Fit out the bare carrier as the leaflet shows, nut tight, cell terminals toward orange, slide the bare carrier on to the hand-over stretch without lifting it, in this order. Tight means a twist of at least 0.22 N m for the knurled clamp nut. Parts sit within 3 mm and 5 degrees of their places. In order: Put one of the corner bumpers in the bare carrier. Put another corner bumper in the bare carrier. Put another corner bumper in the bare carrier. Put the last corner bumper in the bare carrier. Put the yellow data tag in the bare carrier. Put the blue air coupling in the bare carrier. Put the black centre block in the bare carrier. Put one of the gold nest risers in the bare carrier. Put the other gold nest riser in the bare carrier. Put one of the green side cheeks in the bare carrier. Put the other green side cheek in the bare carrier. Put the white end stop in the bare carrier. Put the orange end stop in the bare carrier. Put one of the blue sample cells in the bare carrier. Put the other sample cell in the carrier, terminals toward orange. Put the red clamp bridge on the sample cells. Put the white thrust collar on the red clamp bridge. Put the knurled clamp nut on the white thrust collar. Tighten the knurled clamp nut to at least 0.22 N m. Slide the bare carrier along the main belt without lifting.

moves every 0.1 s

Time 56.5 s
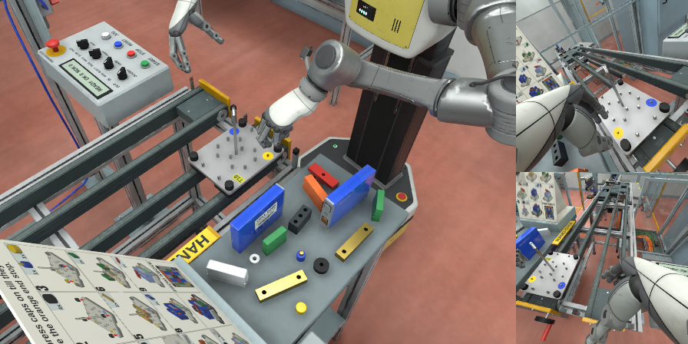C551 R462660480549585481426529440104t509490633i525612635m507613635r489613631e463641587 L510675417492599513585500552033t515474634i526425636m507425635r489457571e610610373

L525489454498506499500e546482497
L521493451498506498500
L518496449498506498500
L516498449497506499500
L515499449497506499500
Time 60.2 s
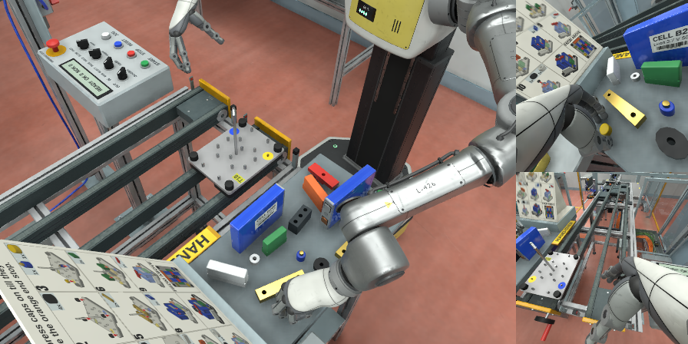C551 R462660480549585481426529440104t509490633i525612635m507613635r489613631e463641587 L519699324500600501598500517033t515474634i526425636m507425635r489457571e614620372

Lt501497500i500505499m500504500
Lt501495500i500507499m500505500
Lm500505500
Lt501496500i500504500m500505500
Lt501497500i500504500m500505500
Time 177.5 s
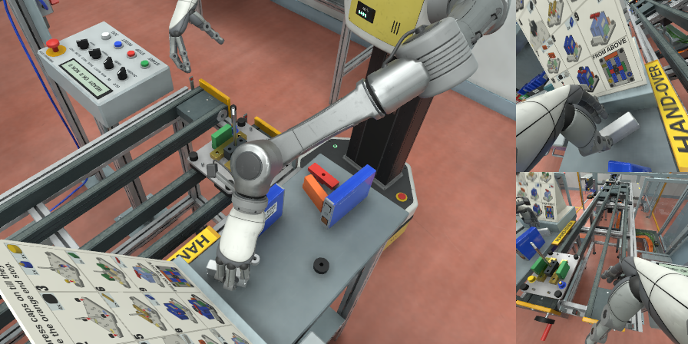C551 R462660480549585481426529440104t509490633i525612635m507613635r489613631e463643586 L486688339500600500528500596032t515474634i526425635m506425635r489457571e572600390

L502513501
L502510501e499517497
L501507501e500517497
L502504500
hold
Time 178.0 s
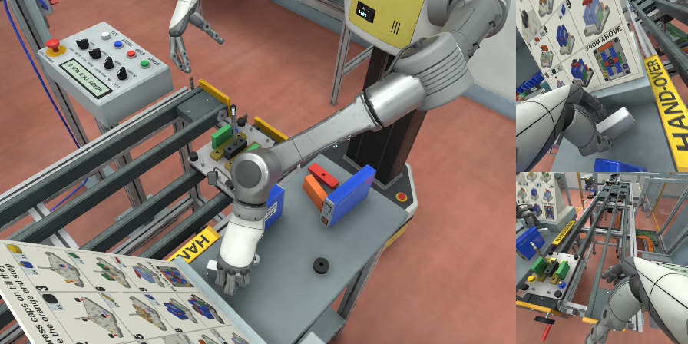C551 R462660480549585481426529440104t509490633i525612635m507613635r489613631e463643586 L486693340500600500527500596032t515474634i526425635m506425635r489457571e573605389

hold
Lt500498500i500502500m500501500
Lt501495500i500505500m500505500
Lt501495500
Lt501495500i500505500m500505500
Lt501496500i500505500m500505500
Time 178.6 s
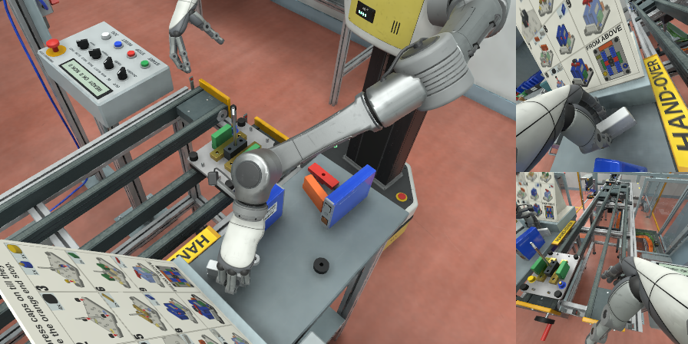C551 R462660480549585481426529440104t509490633i525612635m507613635r489613631e463643586 L486693340500600500527500596022t515469634i526430635m506430635r489457571e573605389

Lt501496500i500505500m500505500
Lt500500499i500501500m501500500
Lt501491497i499504498m500503498r500500499
Lt502481494i498508497m500507496r500500497
Lt502475492i498511496m499511495
Lt502477492r500500497
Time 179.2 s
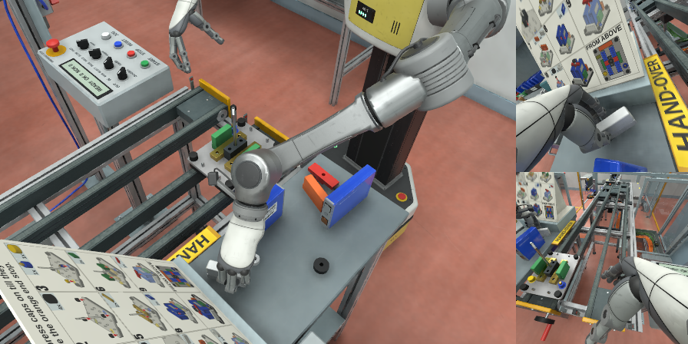C551 R462660480549585481426530440104t509490633i525612635m507613635r489613631e463643586 L486693340500600500527500596017t516466634i525433635m507432635r489457569e573605389

Lt502478492i498512496r500500497
Lt502478492r500500497
Lt502478492r500500497
Lt502478492r500499497
L502497500t502478492r500499497
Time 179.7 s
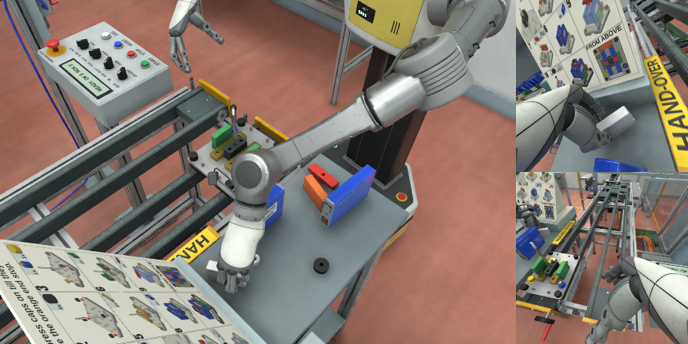C551 R462660480549585481426529440104t509490633i525612635m507613635r489613631e463643586 L486693340500600500527500596016t516465634i525433635m507432635r489456564e573605389

L501491501t501478492r500499497
L501482501t501478492
L502471501t501478492r500499498
L503462502t501478492i499512496
L506455507501501500500t501478492r500498499e507473502
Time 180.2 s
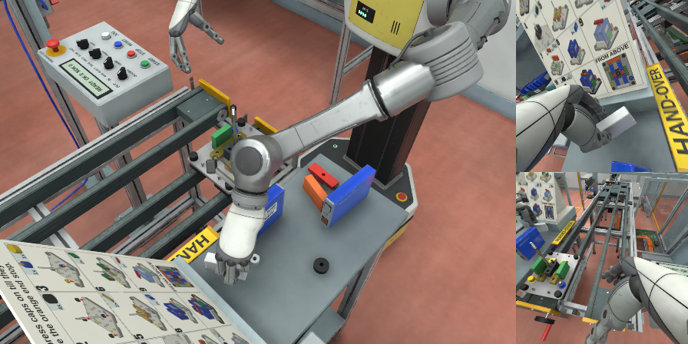C551 R462660480549585481426530440104t509490633i525612635m507613635r489613631e463643586 L486682340499600500527500596016t516465634i525433635m506432635r489455561e575599388

L511453513501502500500t501478492e514466502
L519457523500504499500t501478492
L525465531500505499500t501478492
L528471536501506500500t501478492
L529475538501506500500t501478492e531473499
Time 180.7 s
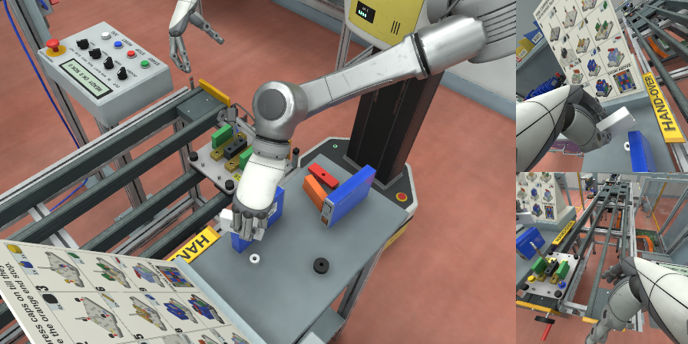C551 R462660480549585481426530440104t509490633i525612635m507613635r489613631e463643586 L495662353499600500534501594016t516465634i526433635m507432635r489453560e590579387

L529478540501506499500t501478492e528475501
L528480542501507499500t501478492e526478502
L525484545501507499500t501478492e522482503
L521488548501507499500t501478492e516486504
L516493550501508499500t501478492e509489505
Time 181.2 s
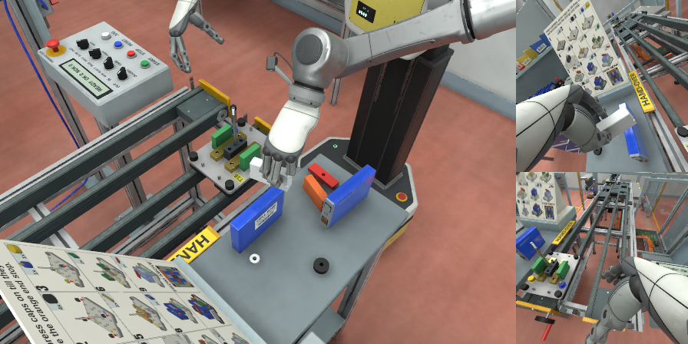C551 R462660480549585481426530440104t509490633i525612635m507613635r489613631e463643586 L509652376499600499546501589016t516465634i526433635m507432635r489453560e605568388

L512497552501508499500t501478492e502491505
L508500553501508499500t501478492e495492506
L505503554501508499500t501478492e488494507
L500509553501507499500t500478492e480498507
L495513551501507500500t500478492e472501508
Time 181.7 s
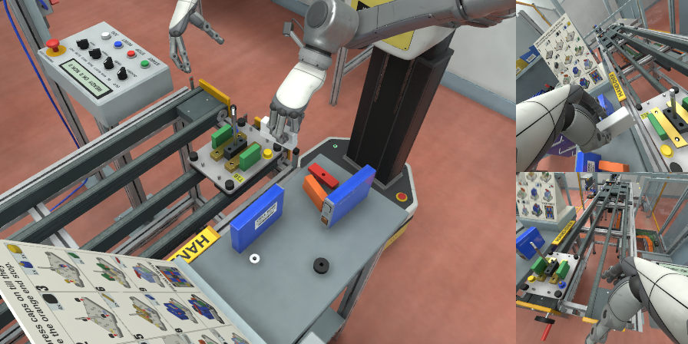C551 R462660480549585481426530440104t509490633i525612635m507613635r489613631e463643586 L512653404500600499558501582016t516465634i526433635m507432635r489453560e602564392

L489517549501507500500t500478492e465504510
L486521546501506500500t500478492e460508511
L485524545501506500500t500478492e458512512
L485524543501506500500t500478492e459515513
L488527534501505500500t500479492e464520510
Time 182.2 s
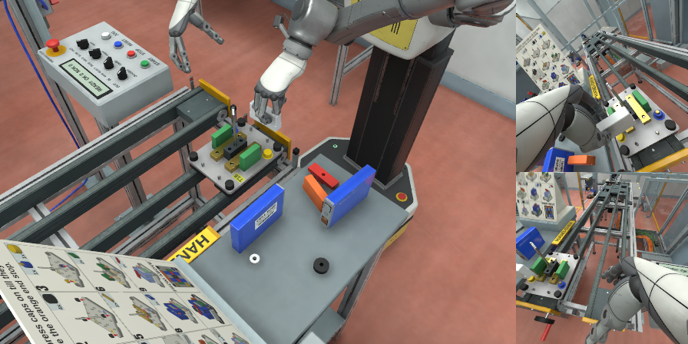C551 R462660480549585481426530440104t509490633i525612635m507613635r489613631e463643586 L505665429500600500567500574016t516465634i526433635m507432635r489453560e581567399

L491530525t500479492e469523507
L496528513501502501500t500479492
L500523504t500478492
L502517500t500479492
L503512500500500500500t500479493
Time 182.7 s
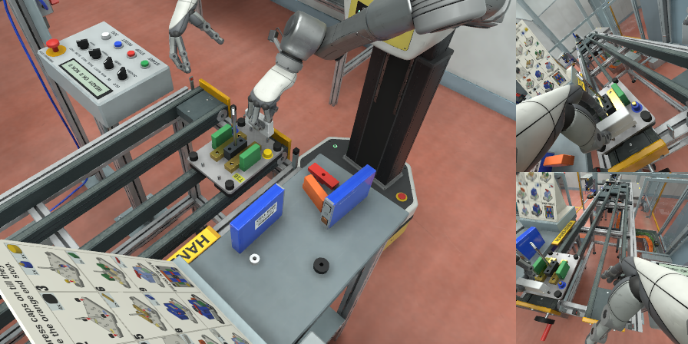C551 R462660480549585481426529440104t509490633i525612635m507613635r489613631e463643586 L502679436500600500569500572016t516465633i526433635m507432635r489453560e571578400

L502505500t500479493
Lt500479493
Lt500478492
Lt500478492
Lt500478492
Lt500478492
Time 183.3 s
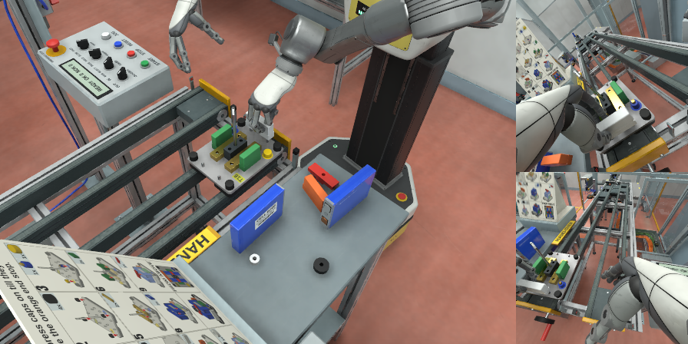C551 R462660480549585481426529440104t509490633i525612635m507613635r489613631e463643586 L502680436500600500569500572016t516466634i526433635m507433635r489453560e570579399

L501500500500499501500t500478492
L502501500501498502500t500478492
L502503500t500478492
L502504500t500478492
L501505501500500501500t500478492
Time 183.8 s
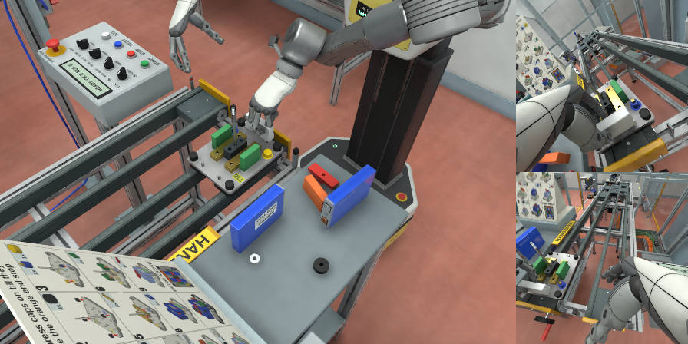C551 R462660480549585481426529440104t509490633i525612635m507613635r489613631e463643586 L502682436498600501568500573016t516466634i526433635m507433635r489453560e570581399

L501505501t500478492
L502504500t500478492
L502504499t500478492e497503501
L502505499t499478492
L501504500t499478492m500510496
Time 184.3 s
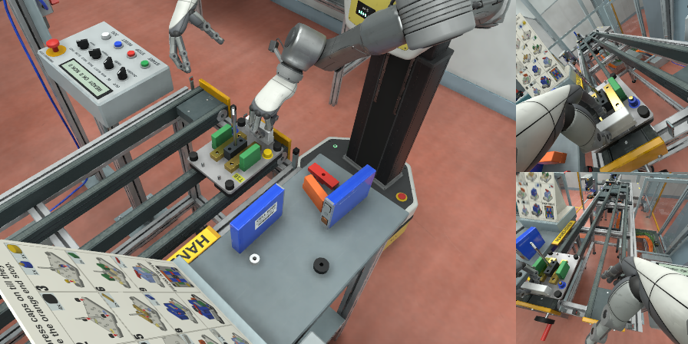C551 R462660480549585481426529440104t509490633i525612635m507613635r489613631e463643586 L502685436498600501568501573016t516466634i526433635m507433635r489453560e569583399

L501503500t499478492
Lt499478492
Lt499478492
Lt499478492
L502500500t499480494i498510497m499509497
L502499500t500491498i499505499m500504499
L502498500t500501500i501500500m501500500
Li500499500m500499500
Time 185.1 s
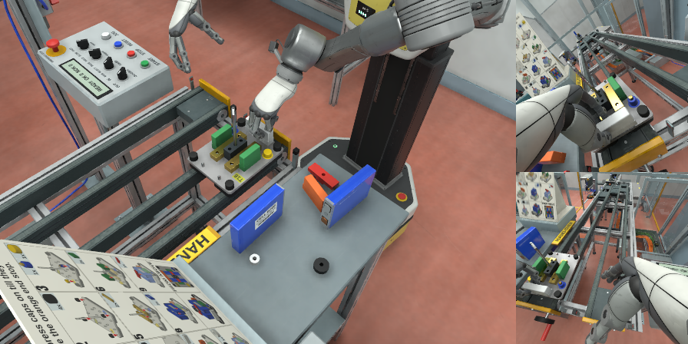C551 R462660480549585481426530440104t509490633i525612635m507613635r489613631e463643586 L502686436498600501568501573019t516467634i526432635m508432635r489453560e569584398

hold
L501498501t500500499i499499500m499499500
Lt500501500i500498500m500498500
L501494500t499504500i500496500m500496500
L502487499500500499500t500501500i500500499m500500499
L508482491499502498500t499504500i500497500m500497500r500502504
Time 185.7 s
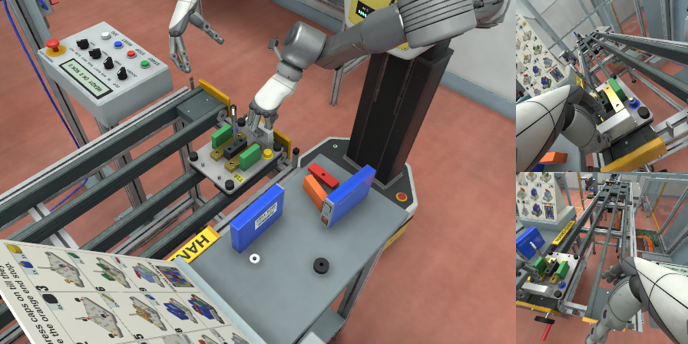C551 R462660480549585481426530440104t509490633i525612635m507613635r489613631e463643586 L502683436499600501568500573026t515470634i526428635m507428635r489453560e570582399

L515480482497504496500i500497500m500497500r500503507e520479496
L522482472494507494500t499503500r500503507e525478494
L526484466492509493500i500498500r500501506e530480491
L529488462491509492500r500500504e531485490
L530493461491509492500r500500503e530490490
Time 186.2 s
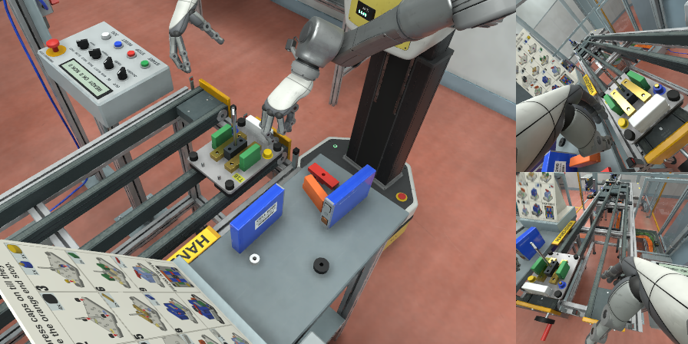C551 R462660480549585481426529440104t509490633i525612635m507613635r489613631e463643586 L513674420508599489577501564031t515473634i526425635m507425635r489456569e584571394

L531500461490509492500
L530505462490509492500e529510481
L528509464491509493500e531525475
L526512467491508495500e530528476
L522513474493506496500e523525482
